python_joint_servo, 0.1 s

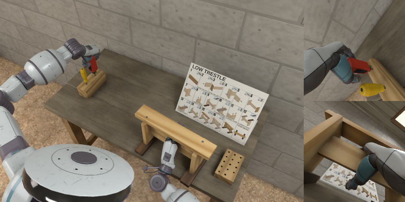R joints 56 34 -72 117 99 71 -83, 659 1 99, 98 5 -20, 20 1 98, 100, tips 22 -4 153, 29 116 154, 5 116 155. L joints 107 74 -76 87 57 -56 8, 808 668 189, 7 41 -91, -100 8 -4, 61, tips 21 -17 153, 30 -98 155, 5 -99 154. Torso joints 408. Base. Camera 7 -301 1222, 53 36 -77, 52 -85 -4
right.servo_j([0.976, 0.592, -1.255, 2.049, 1.734, 1.244, -1.457])
right.gripper.move(0.100)
right.move_thumb(0.022, -0.004, 0.153)
right.move_index(0.029, 0.116, 0.154)
right.move_middle(0.005, 0.116, 0.155)
left.servo_j([1.867, 1.295, -1.319, 1.513, 0.996, -0.983, 0.146])
left.gripper.move(0.061)
left.move_thumb(0.021, -0.017, 0.153)
left.move_index(0.030, -0.098, 0.155)
left.move_middle(0.005, -0.099, 0.154)
torso.move(0.408)
base.move(0.000, 0.000, 0.000)

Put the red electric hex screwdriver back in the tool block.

right.servo_j([0.974, 0.592, -1.255, 2.052, 1.733, 1.245, -1.459])
right.gripper.move(0.097)
right.move_thumb(0.021, -0.002, 0.154)
right.move_index(0.029, 0.117, 0.154)
right.move_middle(0.005, 0.116, 0.154)
left.move_index(0.030, -0.098, 0.154)
left.move_middle(0.006, -0.098, 0.154)
